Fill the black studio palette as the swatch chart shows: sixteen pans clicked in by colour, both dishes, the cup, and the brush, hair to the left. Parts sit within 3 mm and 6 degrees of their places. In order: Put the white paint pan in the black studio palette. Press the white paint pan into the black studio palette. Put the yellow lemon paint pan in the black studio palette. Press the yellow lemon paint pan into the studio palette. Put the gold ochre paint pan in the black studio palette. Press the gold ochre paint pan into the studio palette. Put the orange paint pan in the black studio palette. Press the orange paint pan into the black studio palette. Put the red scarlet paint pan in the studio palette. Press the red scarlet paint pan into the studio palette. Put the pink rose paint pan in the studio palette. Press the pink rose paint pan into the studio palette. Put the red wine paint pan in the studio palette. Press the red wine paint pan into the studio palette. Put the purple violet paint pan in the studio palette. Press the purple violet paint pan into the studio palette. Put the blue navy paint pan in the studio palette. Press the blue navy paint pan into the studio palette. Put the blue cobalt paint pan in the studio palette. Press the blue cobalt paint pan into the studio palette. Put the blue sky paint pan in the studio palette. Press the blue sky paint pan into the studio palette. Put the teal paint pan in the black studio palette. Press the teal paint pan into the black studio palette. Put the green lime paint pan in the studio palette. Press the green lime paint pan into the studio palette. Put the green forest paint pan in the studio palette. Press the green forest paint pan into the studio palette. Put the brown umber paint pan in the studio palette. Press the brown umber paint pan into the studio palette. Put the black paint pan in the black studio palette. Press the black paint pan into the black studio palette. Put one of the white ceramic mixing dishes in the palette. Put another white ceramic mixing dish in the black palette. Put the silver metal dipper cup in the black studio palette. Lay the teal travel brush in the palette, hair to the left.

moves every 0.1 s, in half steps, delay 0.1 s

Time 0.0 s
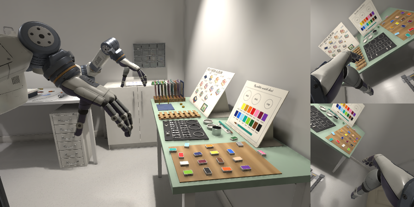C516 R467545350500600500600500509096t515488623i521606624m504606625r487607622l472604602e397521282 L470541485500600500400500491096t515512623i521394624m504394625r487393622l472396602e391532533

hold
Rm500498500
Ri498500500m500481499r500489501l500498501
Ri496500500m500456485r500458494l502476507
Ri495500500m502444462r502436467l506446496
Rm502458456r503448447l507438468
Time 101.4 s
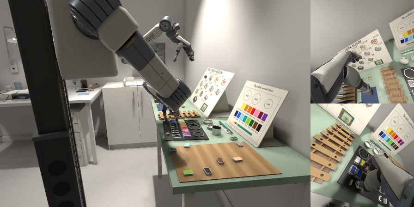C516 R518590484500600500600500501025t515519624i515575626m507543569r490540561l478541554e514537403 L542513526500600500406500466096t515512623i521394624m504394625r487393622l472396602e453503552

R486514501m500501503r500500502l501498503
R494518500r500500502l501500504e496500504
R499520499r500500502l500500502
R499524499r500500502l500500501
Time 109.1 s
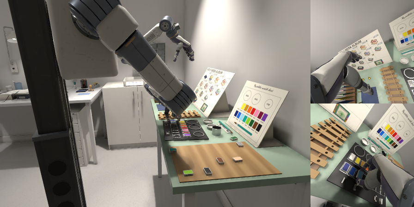C516 R521592477499600499600501501015t515527624i516567625m506545563r490543556l478542551e516538396 L541513526500600500406500466096t515512623i521394624m504394625r487393622l472396602e453503552

R500512500
R500512500
hold
hold
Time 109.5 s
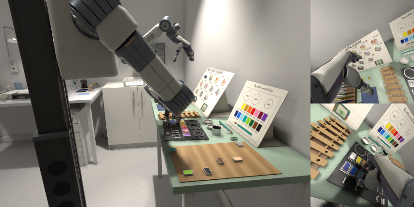C516 R521594477499600499600501500015t515527624i516567625m506545563r490543556l478542551e516538396 L541513526500600500406500466096t515512623i521394624m504394625r487393622l472396602e453503552

hold
Rt500504499i500496499
R500500500t500499500i500499500
R500498500t500498500i500502500
R500494500t500496500i500504500
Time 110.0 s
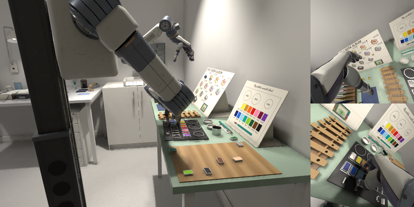C516 R521594477499600499600501500016t515525624i515568625m506545563r490543556l478542551e516538396 L541513526500600500406500466096t515512623i521394624m504394625r487393622l472396602e453503552

R500488500t500494500i500507500m500499503r500499502l500499501e509492503
R497482500m500499506r500496504l501497503
R484484499i500503500r500499505l500499504
R472492498m500500506r500499503l500499503
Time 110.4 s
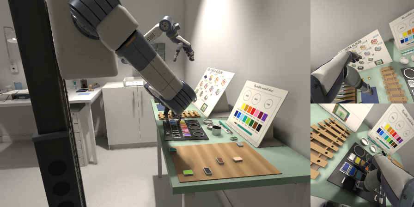C516 R521591477499600499600501500024t515520624i515575625m506544567r490541558l478540553e517537396 L541513526500600500406500466096t515512623i521394624m504394625r487393622l472396602e453503552

R467500500m500500505r500500506l501499506
R473506500m500499505
R483512501r500500505
R494518500r500500502
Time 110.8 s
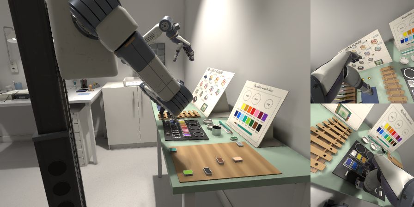C516 R515591476499600499600501500025t515519624i515575625m506544573r490540565l479539559e515539397 L541513526500600500406500466096t515512623i521394624m504394625r487393622l472396602e453503552

R500522500m500500501
R501526499
hold
R499524499
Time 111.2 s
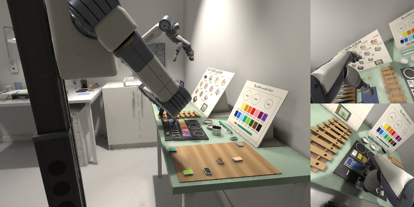C516 R515592477502600500600498500024t515519624i515574624m506543574r490540566l479539559e513539397 L541512525500600500406500466096t515512623i521394624m504394625r487393622l472396602e453503552

hold
Ri501501502
R500520497
R500506497
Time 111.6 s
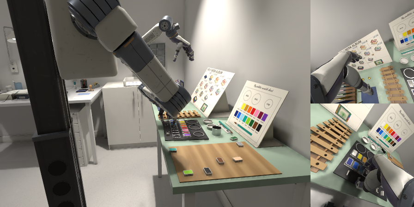C516 R515592477502600501600498500025t515519624i514574625m506543574r490540566l479539559e513539397 L541512525500600500406500466096t515512623i521394624m504394625r487393622l472396602e453503552

R501490496i501501501
R502478489e515492490
R502472472e520492478
R499480439500500500500e524498448
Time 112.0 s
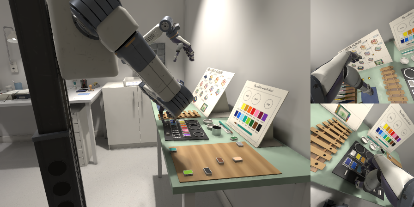C516 R515589475500600500600500500025t515519624i515575626m506543574r490540566l479539559e515539396 L542513526500600500406500466096t515512623i521394624m504394625r487393622l472396602e453504552

R499488409i500499499
R500496391
R500500385e519502395
R500502385500502500500e516494395
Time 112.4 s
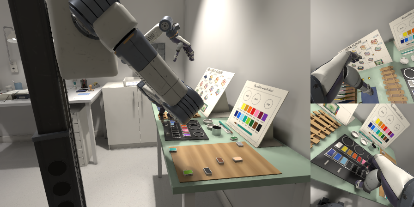C516 R514587456500600500600500500025t515519624i515574625m506543574r490540566l479539559e519540381 L541513526500600500406500466096t515512623i521394624m504394625r487393622l472396602e453503552

R500502385e510488392
R500500383e506482388
R500502385e501476390
R500506388e496470393
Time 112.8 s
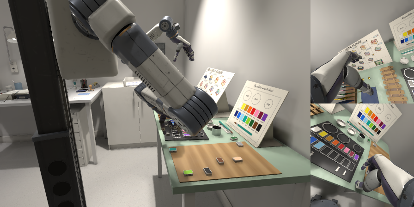C516 R514587431500600500600500499025t515519624i515574625m506543574r490540566l479539559e522537358 L541513526500600500406500466096t515512623i521394624m504394625r487393622l472396602e453503552

R499514401e491468404
R500524432500502500500
R500528465
R500520489
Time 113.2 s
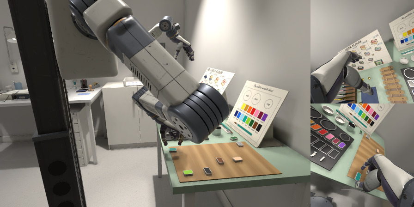C516 R514590414500600501600500499025t515519624i515574625m506543574r490540566l479539559e520531338 L541513526500600500406500466096t515512623i521394624m504394625r487393622l472396602e453503552

R500508497
hold
hold
R500514500497500500500
R500524503t500505500i500496500m500500499r500500499
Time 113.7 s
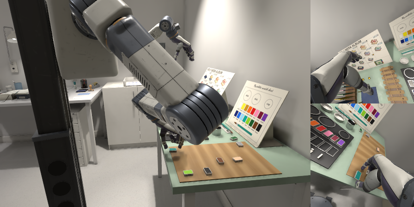C516 R514592413500600500600500499025t515519624i515574625m506543574r490540566l479539559e519531336 L541513526500600500406500466096t515512623i521394624m504394625r487393622l472396602e453503552

R500520503t500503500i500497500m499500500r500500501
Rt500504500i500497500m500500499r500500499
Rt500499500i500501500m500500501r500500501
Rt500499500i499500500
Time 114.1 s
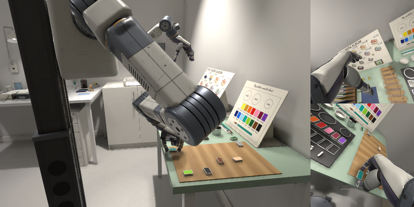C516 R515595413500600499600500499020t515523624i515572625m506543574r490540566l479539559e519532337 L541513526500600500406500466096t515512623i521394624m504394625r487393622l472396602e453503552

Rt500505500i500495500
Rt500501500i500499500
Rt500506499i500495499m500500498r500500498l500501499
Rt500508498i501491498m500500497r500500497l500500497
Rm500500497r500500497l501500497
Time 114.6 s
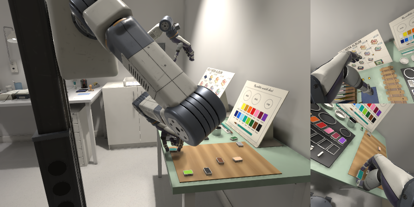C516 R515595413500600499600500499017t515525624i515570625m506543574r490540566l479539559e519532337 L541513526500600500406500466096t515512623i521394624m504394625r487393622l472396602e453503552

Rm500500497r500500497l501500497
R500498500m500500497r500500497l501501497
R500484503m500500497r500500497
R502468510t501507499m500500497r500500497l500500498
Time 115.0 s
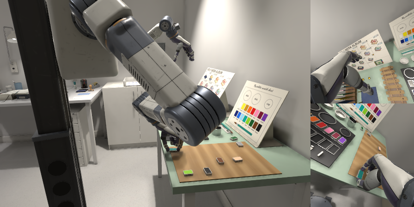C516 R514595413500600499600500499014t515527624i516568625m506543570r490540562l479539555e519532337 L541513526500600500406500466096t515512623i521394624m504394625r487393622l472396602e453503552

R506464538m500500497r500500497l500500498e517504538
R508470573e521514571
R512482599m500500497r500501498l500501498e516522594
R513492607500498500500e508522600
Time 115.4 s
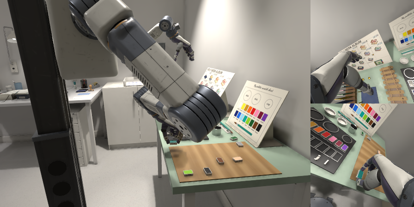C516 R515589421500600500600500499014t515527624i515568625m506543566r490540559l479540553e521534345 L541513525500600500406500466096t515512623i521394624m504394625r487393622l472396602e453503552

R514498608e504520602
R514500608m500501498r499501499l500501499e501514602
R513500610e498508602
R514500608500498500500e494502598
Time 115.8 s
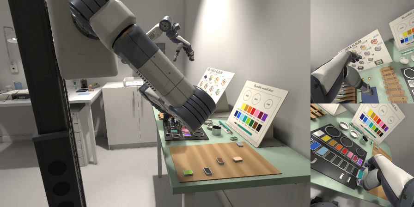C516 R518588443500600499600500499014t515527624i515568625m506544564r490541557l479541551e522538366 L541513526500600500406500466096t515512623i521394624m504394625r487393622l472396602e453503552

R512504604m500501499r500501499e491498592
R512508593e488496581
R508516565
R504520537
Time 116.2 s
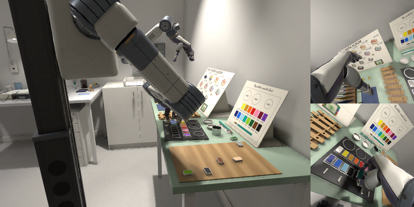C516 R521589465500600499600500500014t515527624i515568625m506545562r490542556l478541551e520538386 L541513526500600500406500466096t515512623i521394624m504394625r487393622l472396602e453503552

R502514513
R500506503
hold
hold
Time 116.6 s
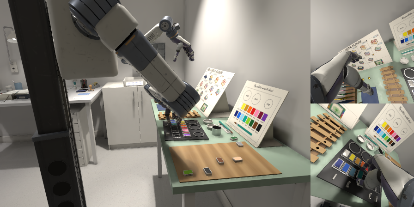C516 R522592470500600499600500500014t515527624i515568625m506545562r490542556l478541551e519538390 L541513526500600500406500466096t515512623i521394624m504394625r487393622l472396602e453503552

R499502499
R496504499500498500500
R497508500
R500512500
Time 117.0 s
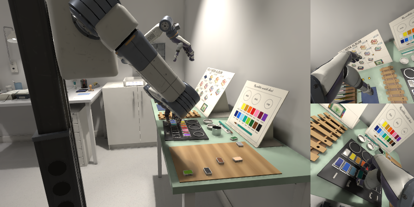C516 R521592470500600499600500501014t515527624i515568625m506545562r490542556l478541551e518538390 L541513526500600500406500466096t515512623i521394624m504394625r487393622l472396602e453503552

hold
R500504500
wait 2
R500498500t500505499i500495499
Rt500502500i500498500
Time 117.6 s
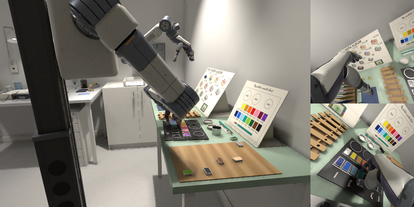C516 R521594470500600499600500501014t515527624i515568625m506545562r490542556l478541551e518539390 L541513526500600500406500466096t515512623i521394624m504394625r487393622l472396602e453503552

R500496500t500499500i500501500
R500494500t500497500i500503500
R499488499t500495500i500505500
R496484499
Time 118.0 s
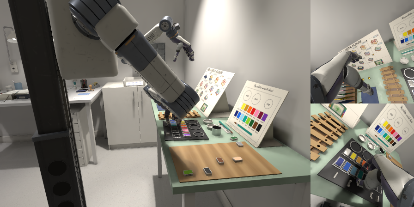C516 R521593470500600499600500501017t515525624i515570625m506545562r490542556l478541551e518538390 L541513526500600500406500466096t515512623i521394624m504394625r487393622l472396602e453503552

R484486499t500496500i500502500m500499504r500500503l500500502
R473490500t500497500i500501500m500498507r500499504l500499503
R469500498i500501500m500498508r500497504l501498506
R474506498t500498500m500499507r500499505l500499504e493504505
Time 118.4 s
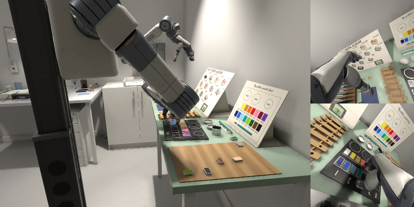C516 R518590470500600499600500501023t515521624i515573625m506544566r490542559l478541552e518539390 L542513526500600500406500466096t515512623i521394624m504394625r487393622l472396602e453503552

R484512499m500500505
R496516502r500500504l500500502
R500520500m500501502r500500502
R499524499i500501501r500500502
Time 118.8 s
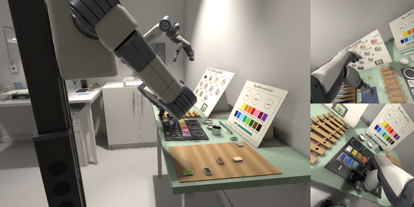C516 R515592470501600499600499501024t515519624i515574625m506543573r490541564l478540557e516540391 L541513526500600500406500466096t515512623i521394624m504394625r487393622l472396602e453503552

Rl500500501
R499522499499500504500r500500501
Ri501502501l501500501
hold
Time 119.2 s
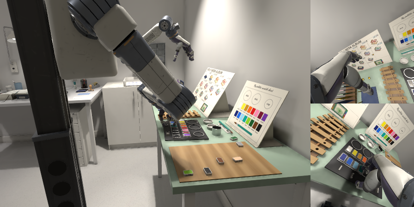C516 R515592470503600500600497501025t515519624i514574625m506544574r490540565l478540558e516540391 L541512525500600500406500466096t515512623i521394624m504394625r487393622l472396602e453503552

R500520497i502502502
R500504497
R500486497i502502502
R503478491
R505472477500498503500i500500499
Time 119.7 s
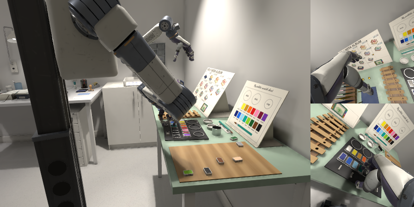C516 R514591469501600499600499501026t515519624i516576626m506544574r490540566l479540559e516540391 L541513526500600500406500466096t515512623i521394624m504394625r487393622l472396602e453504552

R506480446i499499499l500499501e524492451
R508488418500498500500e527492424
R509496399500498500500e526492404
R512500393500496500500e521490394
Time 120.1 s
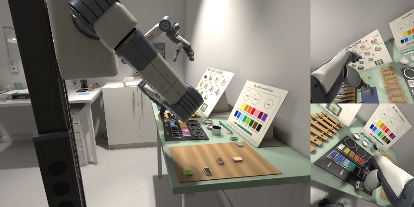C516 R516587459501600500600499502026t515519624i515575626m506544574r490540566l479539560e520539381 L541513526500600500406500466096t515512623i521394624m504394625r487393622l472396602e453503552

R511502391e516484389
R510502392499496501500e510476389
R510502389e506470385
R511500391500498500500e500464385
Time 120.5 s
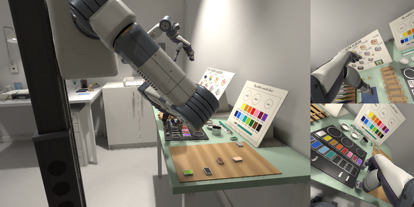C516 R518587436500600500600500505026t515519624i515575626m506544574r490540566l479539560e524535358 L542513526500600500406500466096t515512623i521394624m504394625r487393622l472396602e453503552

R512500393500498500500e496456387
R511502391500496500500e489446386
R511502391500496500500e480438386
R510500392e472434389
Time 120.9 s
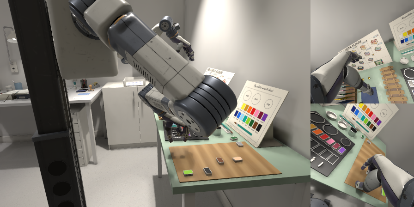C516 R520587413500600500600500507026t515519624i515575626m506544574r490540566l479539560e523526334 L542513526500600500406500466096t515512623i521394624m504394625r487393622l472396602e453503552

R509500391500498500500e465426394
R510502392500496500500e460420402
R510508398e456420413
R509514410501498501500e456430432
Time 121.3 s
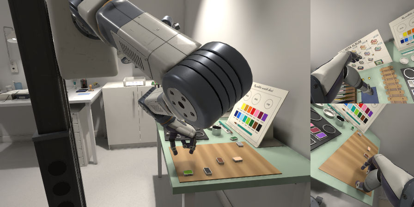C516 R522587390500600500600500509026t515519624i515575626m506544574r490540566l479539560e516510312 L541513526500600500406500466096t515512623i521394624m504394625r487393622l472396602e453503552

R506524437
R504528469500498500500
R501520490
hold
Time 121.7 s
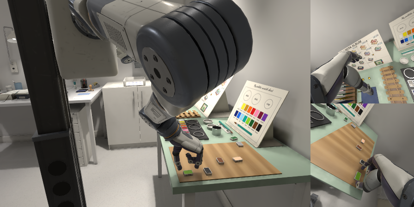C516 R524591377500600501599500511026t515519624i515575626m506544574r490540566l479539560e509501302 L541513526500600500406500466096t515512623i521394624m504394625r487393622l472396602e453503552

hold
hold
R500512500t500502500i500497500
R499522501t500507499i500493499m500500498r500500498l500501498
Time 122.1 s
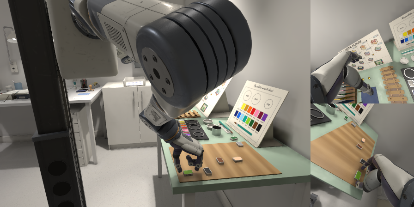C516 R524592376500600501599500511026t515519624i515575626m506544574r490540566l479539560e509501302 L541513526500600500406500466096t515512623i521394624m504394625r487393622l472396602e453503552

R499518501t500502500i500497500m499500500r500500501l500501500
R500506500497502500500t500506499i500494499m500500499r500500499l500500499
R500500500t500499500i500501500m500500501r500500501l500500501
R500500500500500500500i499502500
